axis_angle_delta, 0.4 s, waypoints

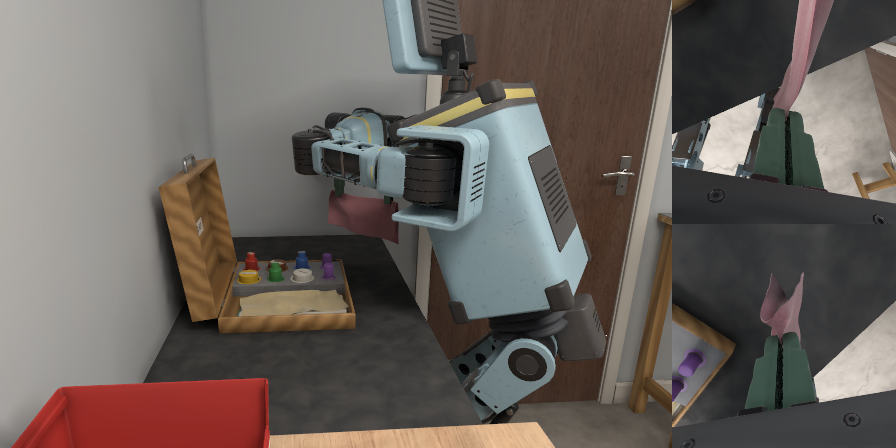R 499 -134 1011, 0 -1 -100, -2 -100 1, 2. L 326 -129 1010, 0 1 -100, -2 -100 -1, 2. Base. Camera -282 1095 1332, 52 -81 -28, -84 -54 0

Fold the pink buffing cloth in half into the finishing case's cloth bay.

right position: -0.1 0.1 0.0; rotation: -0.49 -0.69 0.53 0.1; gripper: 0.0
left position: -0.1 0.1 0.0; gripper: 0.2
base: 1.0 2.4 12.5
